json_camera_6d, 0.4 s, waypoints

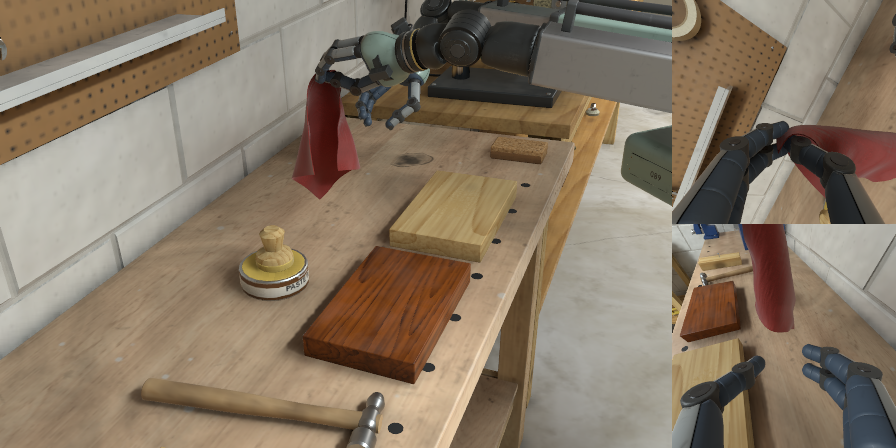R 79 -195 1309, -49 85 -22, -75 -28 59, 40, tips 0 -29 145, 12 28 147, -12 28 147. L -15 -238 1126, -79 7 61, 50 64 58, 0, tips 0 4 145, 12 -3 148, -12 -1 145. Camera 615, -5 -88 -47
{"right": {"position": [0.079, -0.195, 1.309], "rotation": [-0.439, -0.453, -0.776, -0.755, -0.283, 0.592], "gripper": 0.040, "thumb": [0.000, -0.029, 0.145], "index": [0.012, 0.028, 0.147], "middle": [-0.012, 0.028, 0.147]}, "left": {"position": [-0.015, -0.238, 1.126], "rotation": [0.352, -0.764, 0.541, 0.504, 0.642, 0.578], "gripper": 0.000, "thumb": [0.000, 0.004, 0.145], "index": [0.012, -0.003, 0.148], "middle": [-0.012, -0.001, 0.145]}}

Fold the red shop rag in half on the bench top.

{"right": {"position": [0.079, -0.195, 1.309], "rotation": [-0.439, -0.453, -0.776, -0.755, -0.283, 0.592], "gripper": 0.041, "thumb": [0.000, -0.029, 0.146], "index": [0.012, 0.028, 0.147], "middle": [-0.012, 0.028, 0.147]}, "left": {"position": [-0.015, -0.238, 1.126], "rotation": [0.352, -0.764, 0.541, 0.504, 0.642, 0.578], "gripper": 0.000, "thumb": [0.000, -0.010, 0.137], "index": [0.012, 0.011, 0.141], "middle": [-0.012, 0.007, 0.141]}}
